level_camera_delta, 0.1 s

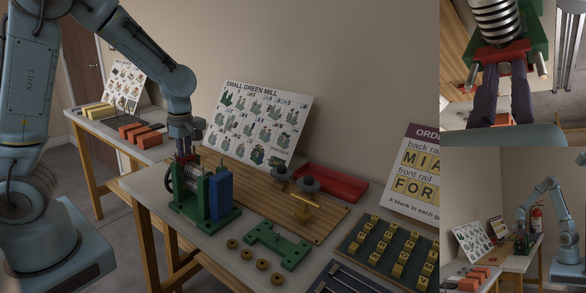R -109 351 713, -1 100 0, -70 0 -72, 15. Base. Camera 1369, 0 42 91, 100 1 0

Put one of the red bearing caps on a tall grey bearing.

R500505500500500500485 B500500500
